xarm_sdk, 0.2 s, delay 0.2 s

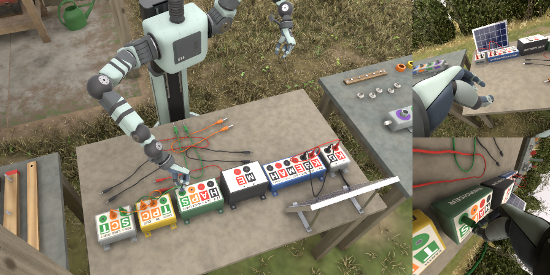R 625 -342 115, 65 -33 -69, 25 94 -21, 0, tips 13 34 104, 15 42 105, 5 38 53, -8 35 47. L 346 374 252, 6 -54 -84, -99 -12 0, 14, tips 13 -20 104, 13 -58 105, 6 -37 62, -9 -34 55. Base. Camera 1144 -575 1238, -49 32 -81, 56 83 0
right.set_servo_cartesian([624.9, -342.4, 114.8, -162.7, 43.8, 177.6])
right.set_gripper_position(0)
right.move_thumb(13.0, 34.2, 103.8)
right.move_index(14.7, 41.8, 105.1)
right.move_middle(5.4, 37.7, 52.6)
right.move_ring(-8.1, 35.4, 46.8)
left.set_servo_cartesian([346.1, 374.5, 251.7, 179.7, -32.9, -82.7])
left.set_gripper_position(152)
left.move_thumb(12.7, -20.5, 104.4)
left.move_index(13.1, -58.3, 105.4)
left.move_middle(5.5, -36.8, 62.1)
left.move_ring(-8.6, -33.7, 55.1)
base.move(0.0, 0.0, 0.0)

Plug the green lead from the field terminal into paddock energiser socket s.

right.set_servo_cartesian([623.5, -341.6, 115.8, -162.6, 43.8, 177.7])
right.set_gripper_position(114)
right.move_thumb(12.2, 21.1, 104.5)
right.move_index(12.6, 58.2, 105.1)
right.move_middle(5.4, 36.4, 60.9)
right.move_ring(-8.1, 34.2, 55.4)
left.set_servo_cartesian([397.8, 339.7, 215.0, 180.0, -34.5, -79.8])
left.set_gripper_position(147)
left.move_thumb(12.7, -20.6, 104.4)
left.move_index(13.0, -58.1, 105.4)
left.move_middle(4.7, -36.7, 61.8)
left.move_ring(-8.7, -33.7, 55.2)
base.move(0.1, 0.2, 0.0)
